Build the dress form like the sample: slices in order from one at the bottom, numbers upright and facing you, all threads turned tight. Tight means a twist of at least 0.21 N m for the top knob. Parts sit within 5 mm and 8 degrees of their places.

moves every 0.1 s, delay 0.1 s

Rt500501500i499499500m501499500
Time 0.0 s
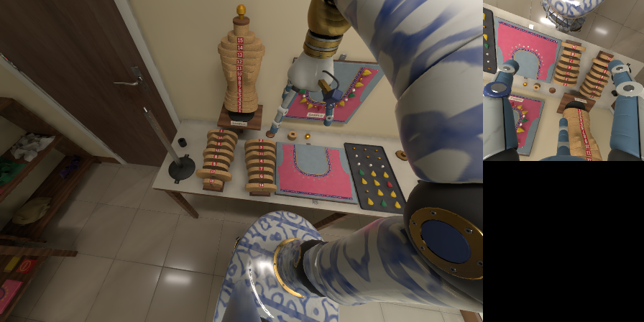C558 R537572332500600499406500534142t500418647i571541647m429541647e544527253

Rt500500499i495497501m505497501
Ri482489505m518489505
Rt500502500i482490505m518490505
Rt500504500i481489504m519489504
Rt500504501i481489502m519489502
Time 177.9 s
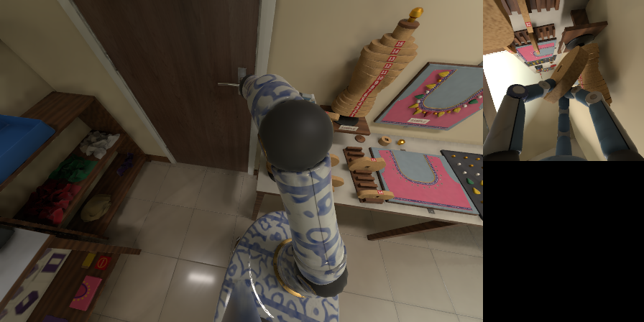C558 R562598371588543518520430569012t500478646i500507644m490507642e519542286

R475466485517502494500
R477471482517501494500
R479475480518501494500
R482479477517501494500i481477479
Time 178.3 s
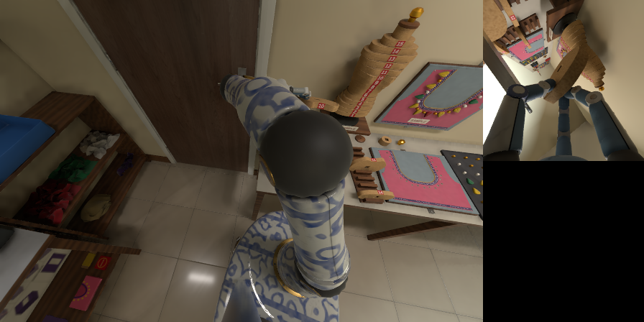C558 R552584364591531527515413547012t500478646i500507644m490507642e518537275

R483484475517500494500
R484490473517500494500
R485494472517500494500
R485499473517500494500
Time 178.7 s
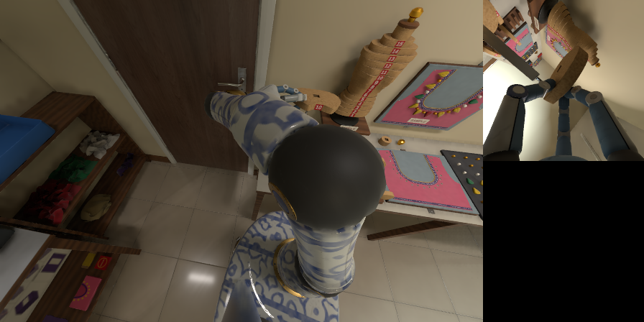C558 R544577352593514533507403522012t500478646i500507644m490507642e520534267

R486504475515501495500
R488506481511501496500
R492505488507500497500i481476479
R497503494504500499500
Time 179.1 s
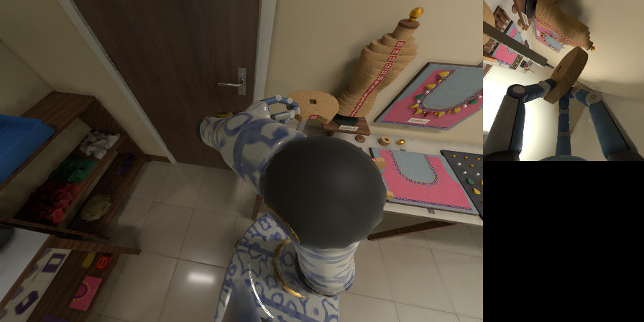C558 R539578343594501535500400502012t500478646i500507644m490507642e518534263

hold
R500500500500501500500
hold
hold
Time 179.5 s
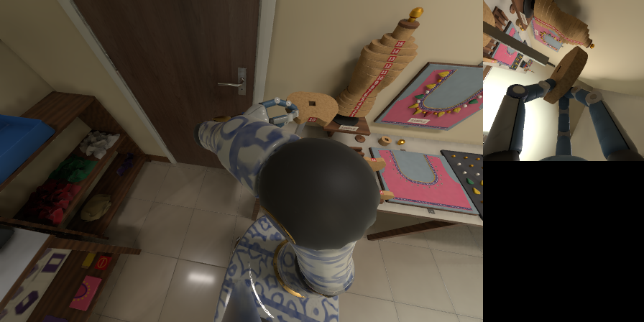C558 R538578342594500535500400500012t500478646i500507644m490507642e517534263

Rt499528485i482475479
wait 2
R499503501497501499500
R497507502494502499500
R497510503493502500500
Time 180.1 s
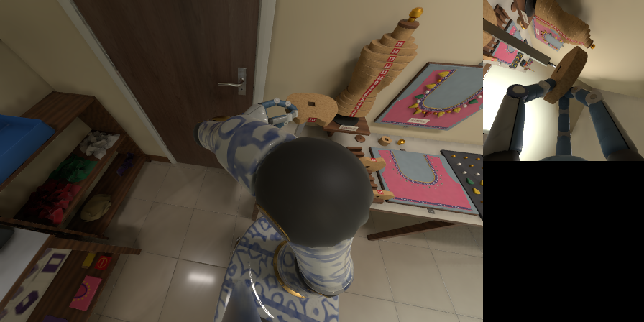C558 R538579342594500534499400503012t500478646i500507644m490507642e516534264

R498512502494501500500
R499515501497501500500
R500516500
R500515500
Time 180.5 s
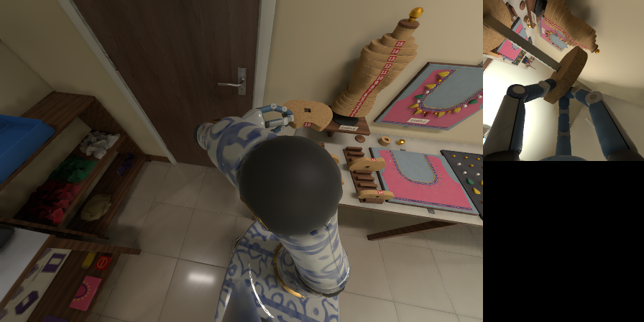C558 R537586343595502532499400510012t500478646i500507644m490507642e512537266

R500514499
R500509500t499528485i483474480
hold
hold
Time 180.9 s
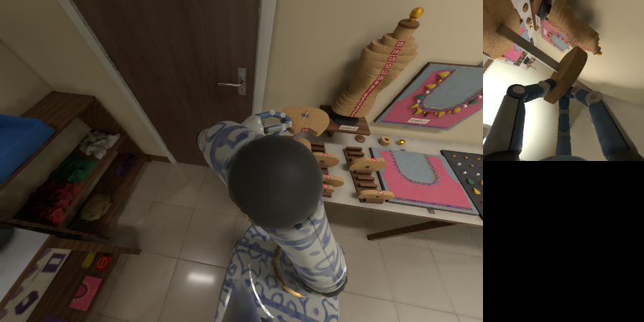C558 R537590343595502532499400510012t500477646i501507645m490507642e510538268

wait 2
Rt500515493i489487490m511493493
R500500500t500501500i499500500m501500500
R500501500t500499500i501500500m499500500
Rt500499500i501501500m499501500
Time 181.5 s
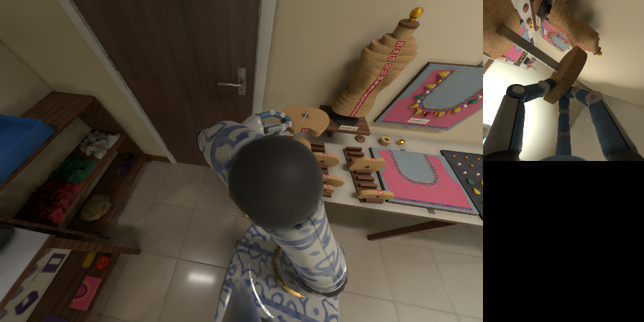C558 R537590343595503532500400510013t500476647i501507645m490507643e510538268

Rt500499499i502500499m499501499
R501501500t500498499i502500499m498501499
R501506500t500493499i512504500m492504501
R500513500501500500500t500493500i520507501m491504503
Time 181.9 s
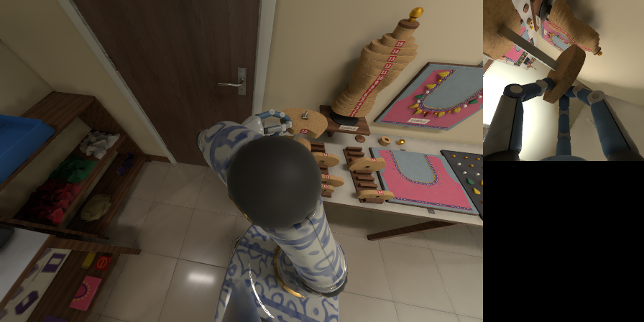C558 R537591343595503532499400510018t500474647i503509645m488508643e509539268

R500525499503500500500t500495500i519506501m491504503
R500535499504500500500t500499500i512503501
R500539500504500501500t500501500m497501502
R500539500504500501500m498501501
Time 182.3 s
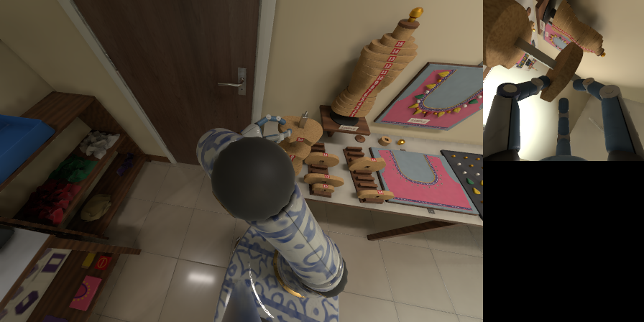C558 R537601343595501532499400506040t500467646i522514646m479513645e503543271

R501531500504500501500
R500520500
R500510499
hold
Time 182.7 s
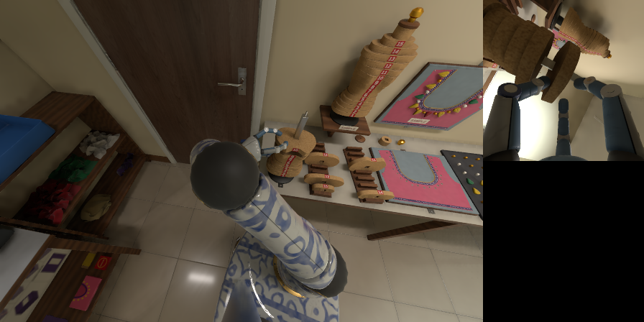C558 R537615343595499532499400500041t500468647i523514646m477513646e495551276

hold
hold
hold
hold
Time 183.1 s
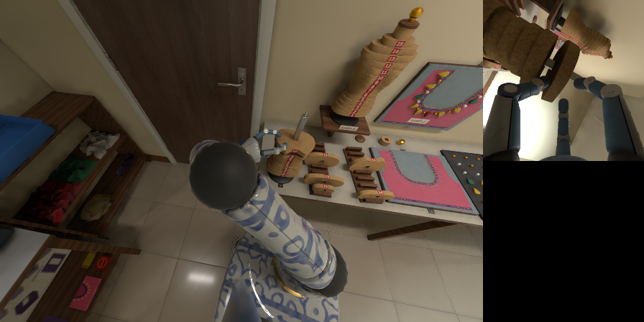C558 R537616343595500532500400501042t500467647i523514646m477514646e495551276

hold
Rt500501500
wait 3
Rt500502500
hold
hold
R494500498
R487501496t500502499
R482502494
R481503494
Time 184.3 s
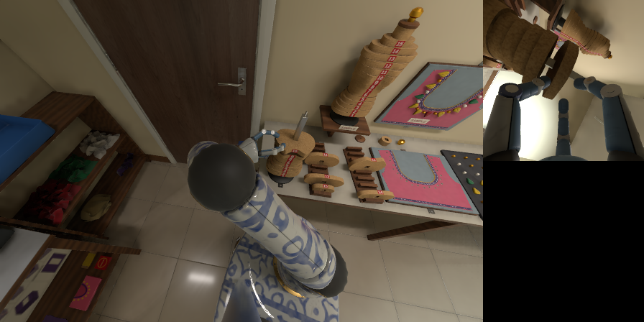C558 R534616342595500532500400501041t500468647i523514646m477514646e494552275

R484502497499499501500
R489500502496498503500t500501500
R492498508493497506500t500502500
R493498513490495509500t500503500
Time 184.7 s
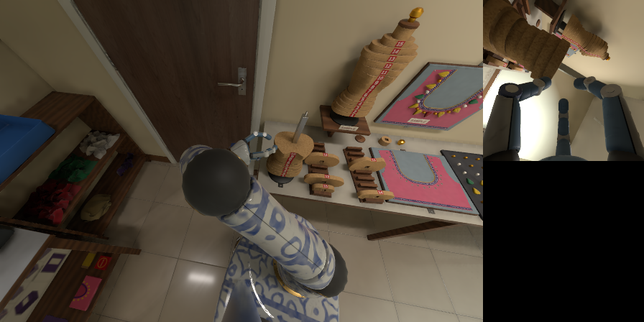C558 R527617341594503533502400503040t500470646i523514646m477514646e493552274

R495498517488494510500
R497498519487493511500
R498498521487493511500
R500499521487493511500
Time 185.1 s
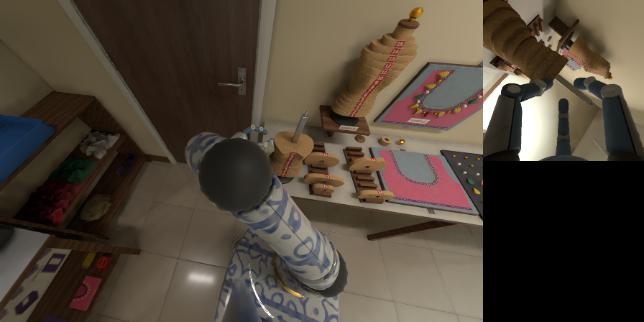C558 R524616348589523539515403521038t500473646i523514646m477514646e500546274

R502500522487493511500
R503500522487492511500
R505501523487492511500
R507502525487492511500
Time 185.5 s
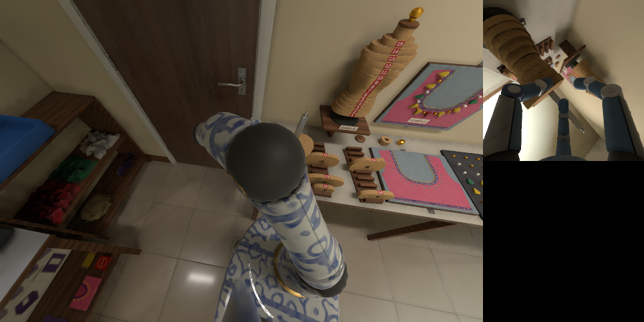C558 R525617358580545541527413542038t500473646i523514646m477514646e509541276

R509503526488492511500
R511505526488492511500
R513506526488492511500
R513508526488491511500
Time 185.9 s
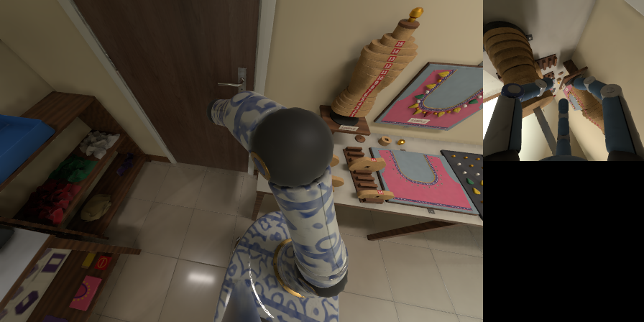C558 R528619369566565538534429561038t500473646i523514646m477514646e517540280

R514509525488491511500
R515511525488491511500
R514514524488491511500
R513515522488490511500
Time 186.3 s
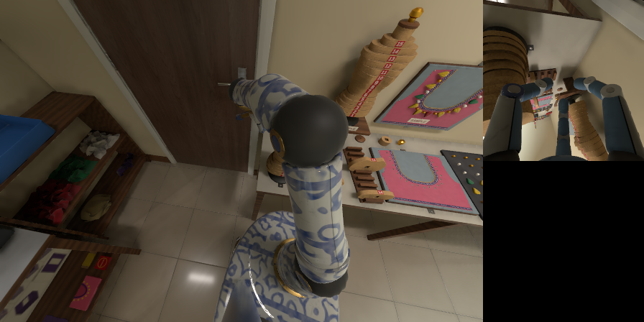C558 R533624380549581532536447577038t500473646i523514646m477514646e524541288

R513517519489490511500
R512518516489490511500
R509519512490490511500
R507518508491491510500
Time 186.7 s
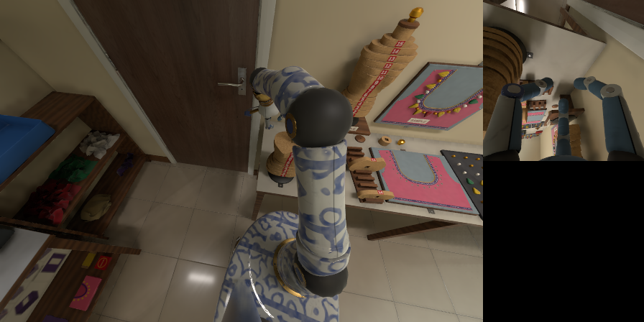C558 R538632388531592522531468590038t500473646i523514646m477514646e532546299

R505513504493493507500
R503509501496495505500
R501505500498498503500
hold
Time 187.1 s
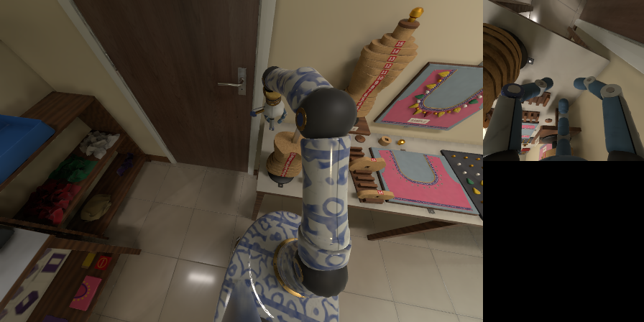C558 R540638390518597515524481595038t500473646i523514646m477514646e539550305

hold
hold
hold
B500496500
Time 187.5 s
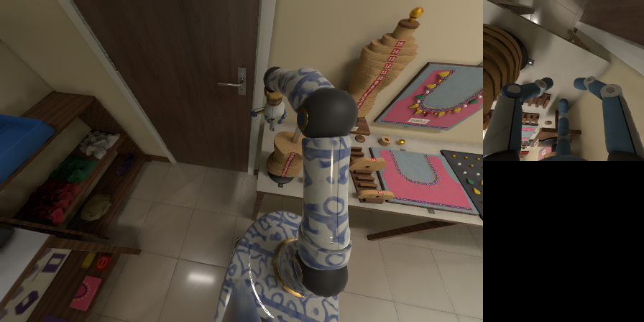C558 R540638390517598514524482595038t500473646i523514646m477514646e539550305

B501488500
B502479500
B503471501
B504463501
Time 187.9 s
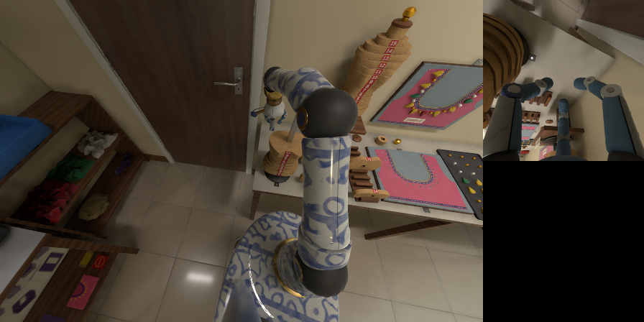C558 R540638390517597514524482595038t500473646i523514646m477514646e538550306

B505456501
B505450500
B505445501
B506440501
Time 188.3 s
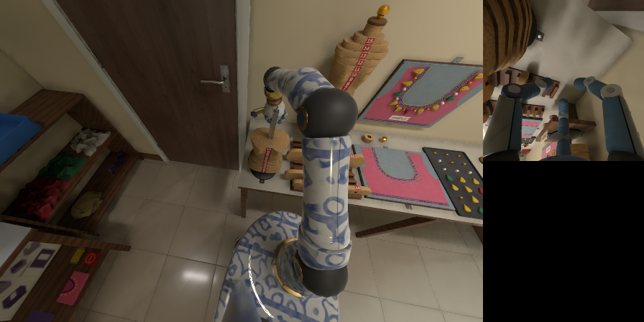C558 R540638390517597514524482595038t500473646i523514646m477514646e536550306

B506437501
R500500500 B506434501
B507433501
B507432501
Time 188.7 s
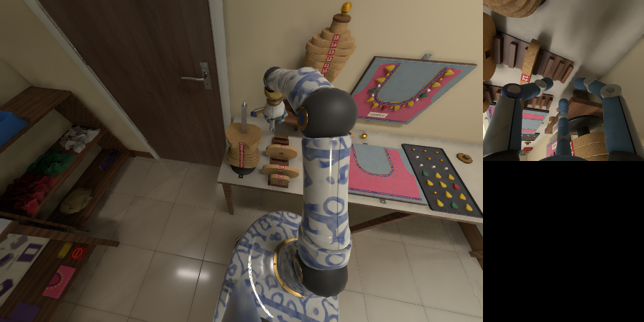C558 R540638390517597514524482595038t500473646i523514646m477514646e536550306

B507433501
B506434501
B506438501
B506442501
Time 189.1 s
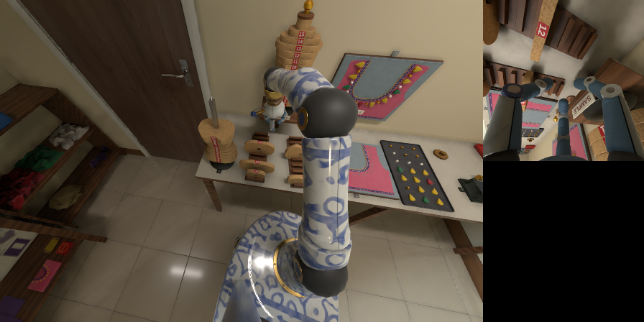C558 R540638390517598514524482595038t500473646i523514646m477514646e536550306

B505448501
R499500500 B505453501
B504459500
B503466500
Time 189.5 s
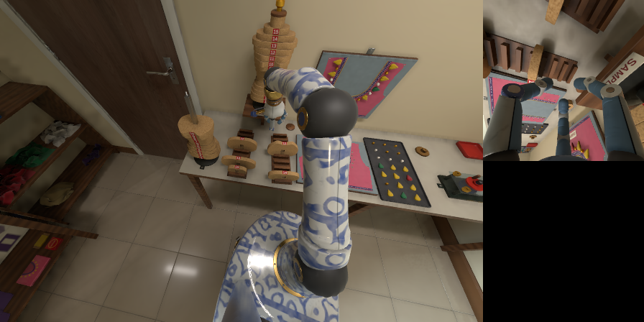C558 R540638390517598514524482595038t500473646i523514646m477514646e539550305

B502474500
B502483501
B501492500
hold
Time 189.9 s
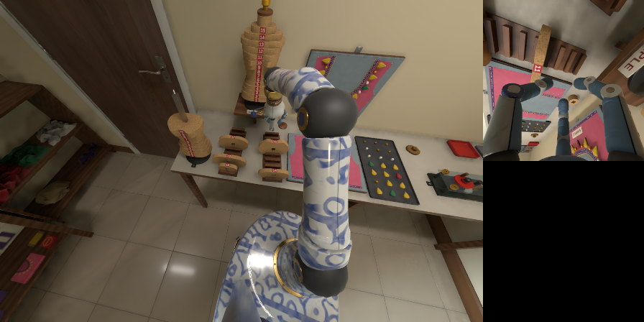C558 R540638390517598514524482595038t500473646i523514646m477514646e539550305

hold
hold
hold
R502503499499499501500
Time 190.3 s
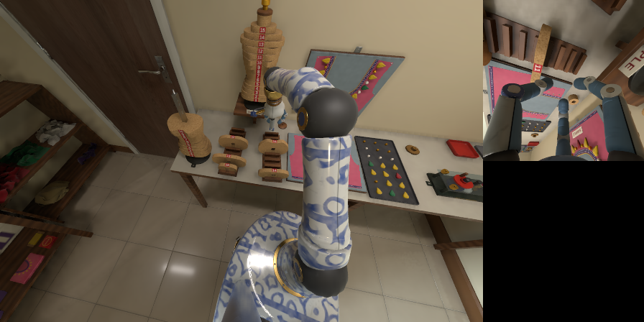C558 R540638390517598514524482595038t500473646i523514646m477514646e539550305

R503507497497497503500
R505511494495495506500
R506515490493493507500
R506516484493492507500
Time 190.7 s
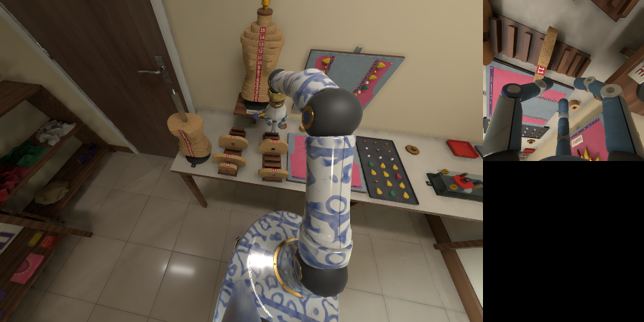C558 R541642388511599510519488597038t500473646i523514646m477514646e542551306

R505516481493493507500
R503512483494495506500
R501508487496496504500
R501504492
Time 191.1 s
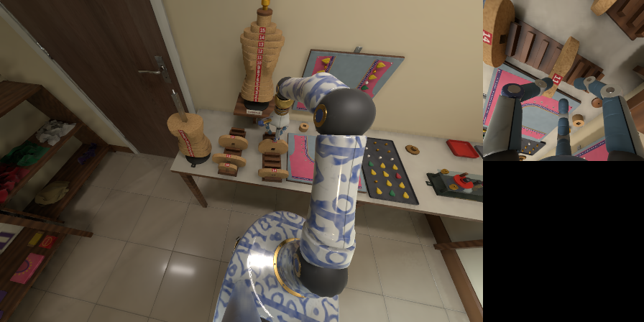C558 R542648381501600501510499599038t500473646i523514646m477514646e548551307

hold
hold
hold
hold
R500506500
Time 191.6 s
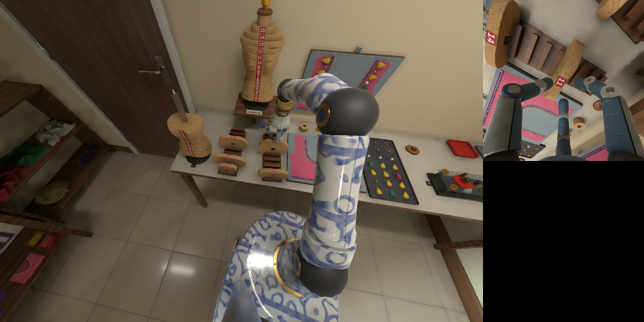C558 R543649379500600500509500600038t500473646i523514646m477514646e549551306

R500512500500499500500
R500514500
R500513500
R500512500
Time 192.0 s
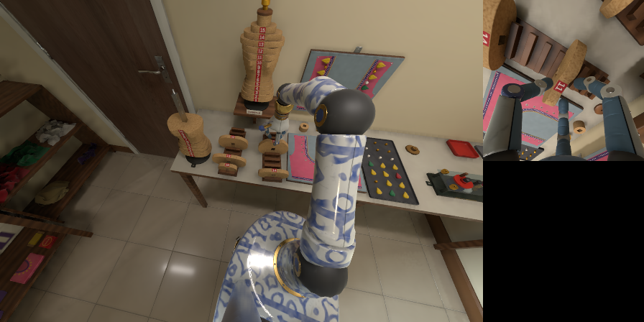C558 R543654379500600500508500600038t500473646i523514646m477514646e549553308

R500510500
R500506499
hold
hold
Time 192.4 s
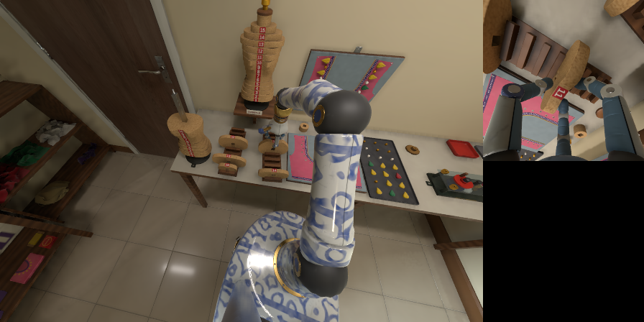C558 R543658379500600500508500600038t500473646i523514646m477514646e549554309

hold
R500501500t500504500i497498500m504498500
hold
R500501500m504498500
R500501500t500504500i497498500m504497500
Ri497498500m504497500
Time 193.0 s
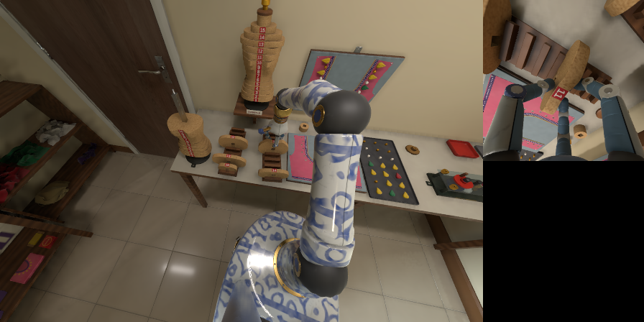C558 R543658379500600500508500600031t500476646i520512646m480512646e549554310

Rt500504500m504497500
Rt500499500i497497500m499500500
Ri497497500
Ri496497500
Ri496497500
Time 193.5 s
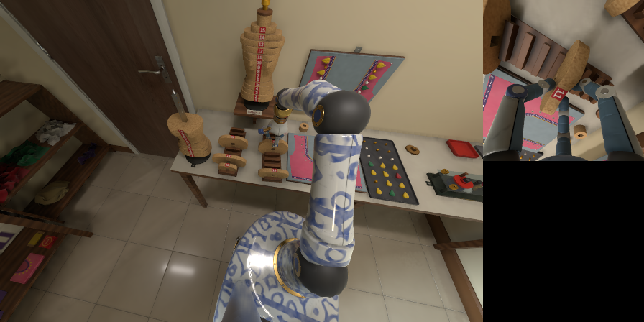C558 R543658379500600500508500600028t500476647i517510647m481511647e549554310

Ri496497500
Ri495496500
Ri495496500
Ri494496499
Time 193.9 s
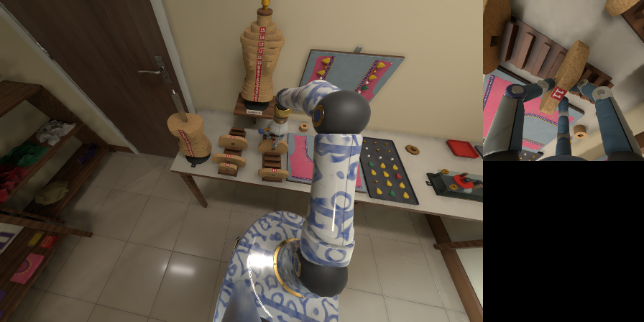C558 R543658379500600500508500600026t500476647i514509648m481511647e549554310

Ri494495499
Rt500501500i494495499
R501499500i494494499
Ri493494499
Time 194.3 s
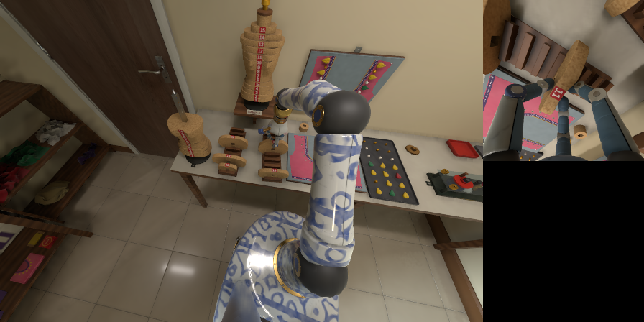C558 R543658379500600500508500600024t500475647i510508648m481511647e549554310

Rt500511496i487490491m512493494
Rt500521490i477484480m523487486
Rt500528485i471480471m530483479
R500499500i477481476m521487485
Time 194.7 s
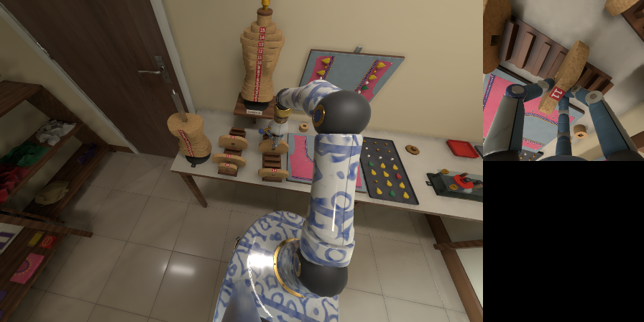C558 R543658379500600500508500600012t500476646i501506645m490507642e549554310

R500497500i478481478m521487485
R500490500i478480478
R499483499t500526487
R497473499
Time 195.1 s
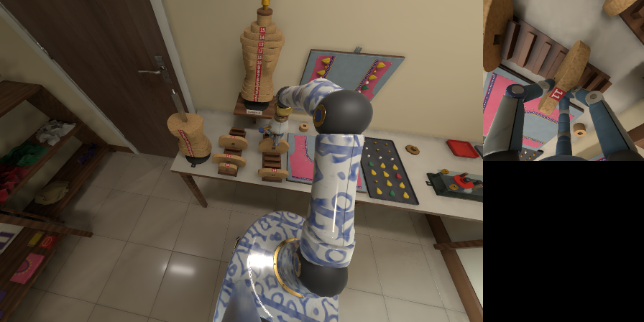C558 R543655379500600500508500600012t500477646i501507645m491507642e549554309

R492465500502500500500
R482460500506501498500
R472458499509501497500
R464461499512501497500
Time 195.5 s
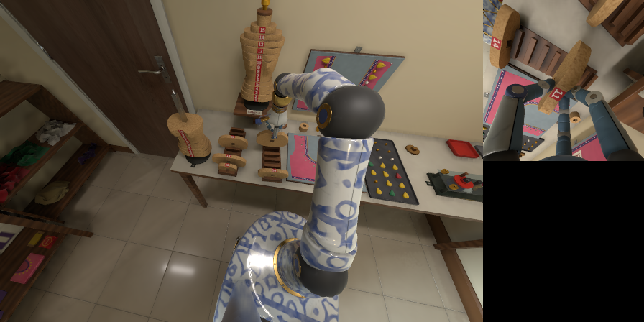C558 R537640379502600507509493599012t500477646i501507645m491507642e547547302

R460464500513502497500
R459466500514502497500
R458466500514501497500
R457467499515501497500
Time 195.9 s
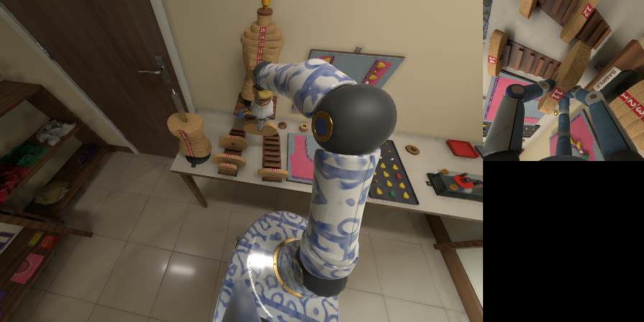C558 R520624380507596527510473596012t500477646i501507645m491507642e539539291

R458467500515501497500i479479478
R458467499515501497500
R458466498516501498500
R459466498517501498500
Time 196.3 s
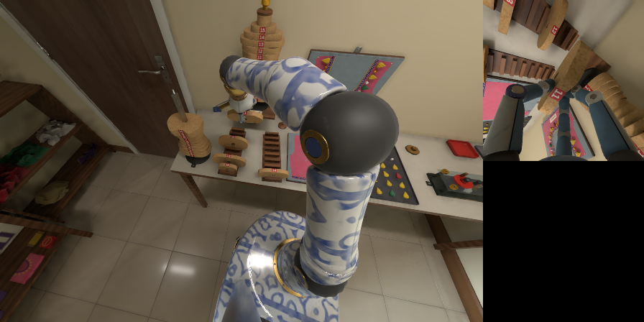C558 R501609380512587547510451587012t500477646i501507645m491507642e531536282

R459466498517500498500
R459467497517500498500
R460467496518500499500
R460469495518500499500i480478479
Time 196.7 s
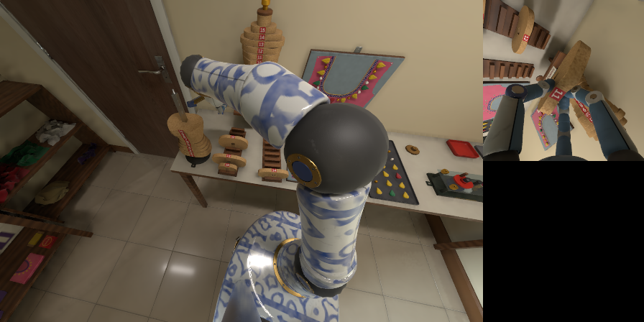C558 R484594380515572568509430571012t500477646i501507645m491507642e525535275

R461472494518500498500
R461475493519500498500
R462478492519500498500
R464482492519500498500
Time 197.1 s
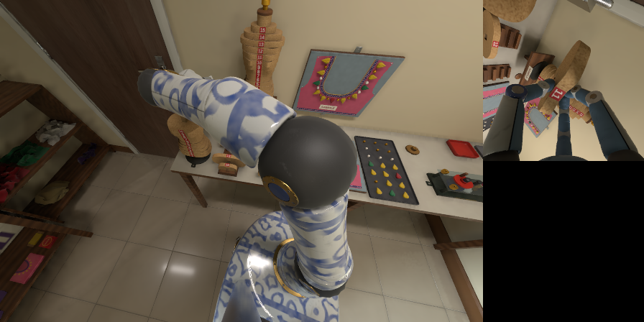C558 R466581378517550585507413549011t500477646i501507645m491507642e518536272

R464487491519500498500
R465492488519500497500
R466497487518500497500
R467503486518499498500
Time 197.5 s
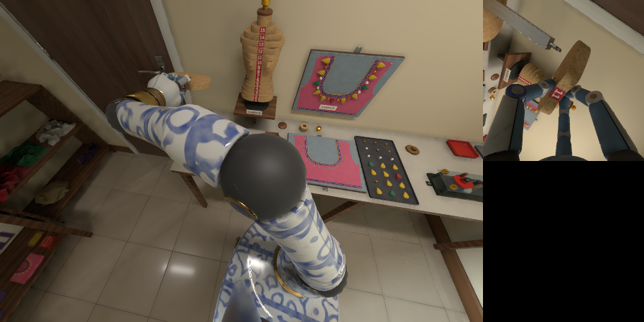C558 R451575373518524595504403523011t500477646i501507645m491507642e507541270

R470507486516499498500
R478508488512499498500
R486507492508500498500
R494503496504500499500
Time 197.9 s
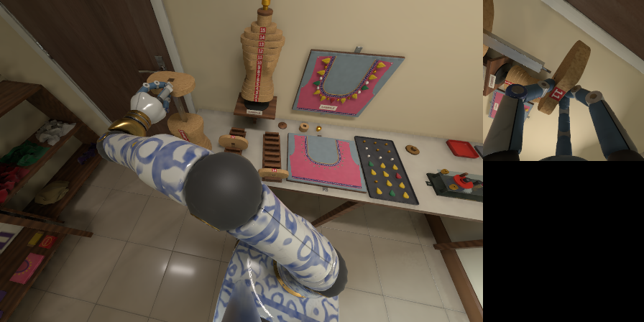C558 R439577368518503598501400503011t500477646i501507645m491507642e496548269

R498501499
R501500500501500500500t500527486i481478480
hold
hold
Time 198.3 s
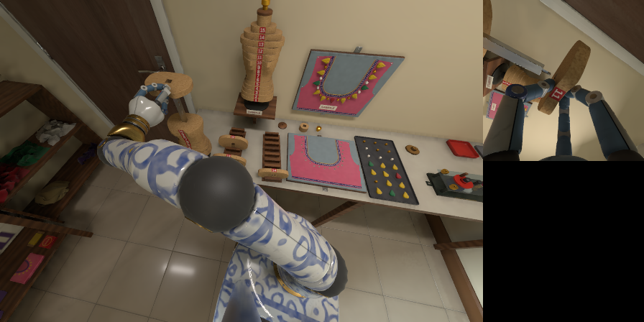C558 R438578367518500598500400500011t500477646i501507645m491507642e493549269

hold
hold
R501505501498501498500
R501511501497502497500
R500514501498502497500
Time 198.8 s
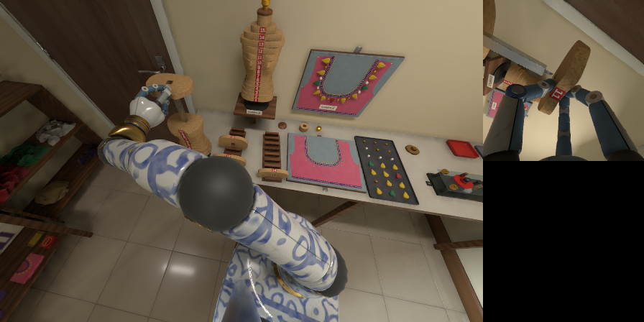C558 R438580368519502598499400502011t500477646i501507645m491507642e493550269

R500514501499501498500
R501514501499501499500i481477480
R501514500
R500513500
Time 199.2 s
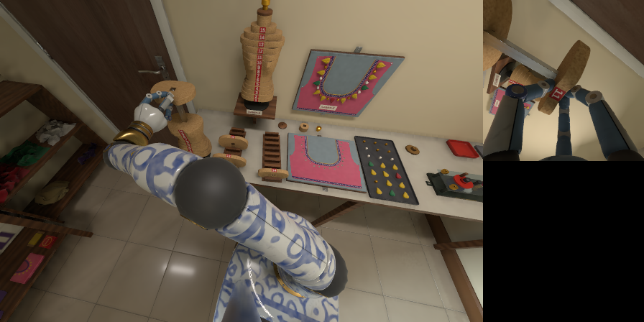C558 R438586368521503598496400504011t500477646i501507645m491507642e491552270

R501512501
R501507500
hold
hold
